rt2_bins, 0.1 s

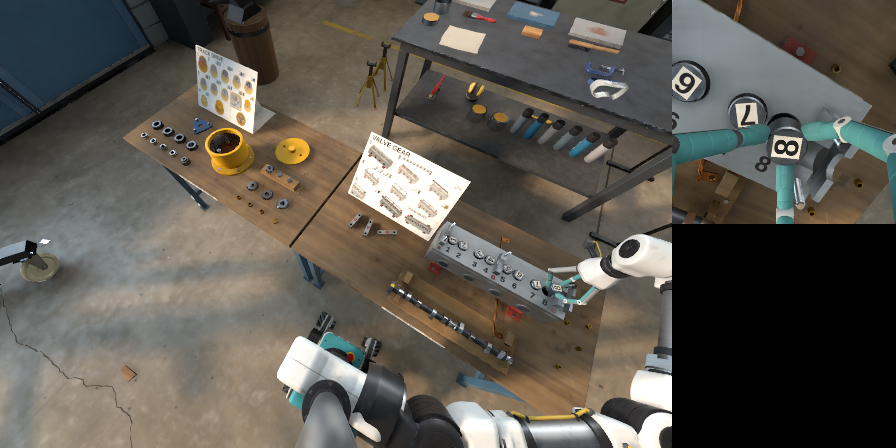R 579 -532 178, -1 -6 -100, -10 -99 6, 28, tips 0 -19 198, 19 11 199, -17 11 199. Base. Camera 95 17 1010, 39 21 -90, 46 -89 -1

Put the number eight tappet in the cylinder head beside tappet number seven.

0 127 128 126 128 128 128 236 128 128 128 128 128 128 128 128 128 128 128 128
